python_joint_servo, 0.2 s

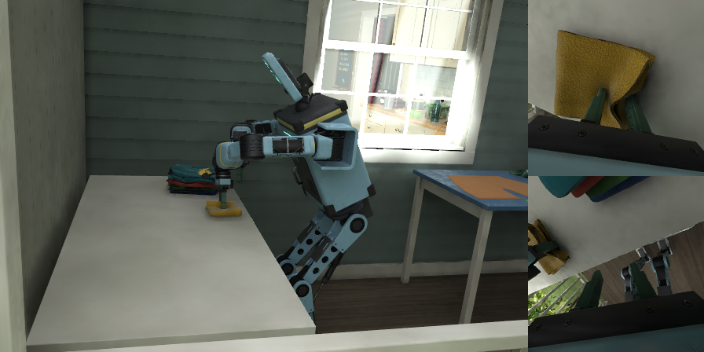R joints 88 62 -74 139 78 -69 94, 343 -160 881, 5 41 -91, -33 -85 -41, 45. L joints 117 8 -112 92 88 -84 -95, 456 46 819, 0 28 -96, 2 -96 -28, 32. Torso joints 409. Base. Camera 837 2078 1514, -26 -93 -26, -97 24 8
right.servo_j([1.529, 1.090, -1.295, 2.433, 1.355, -1.203, 1.645])
right.gripper.move(0.045)
left.servo_j([2.039, 0.134, -1.950, 1.597, 1.541, -1.473, -1.651])
left.gripper.move(0.032)
torso.move(0.409)
base.move(0.000, 0.000, 0.000)

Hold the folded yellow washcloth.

right.servo_j([1.530, 1.089, -1.295, 2.432, 1.356, -1.205, 1.646])
left.servo_j([2.037, 0.134, -1.959, 1.595, 1.539, -1.482, -1.653])
left.gripper.move(0.025)
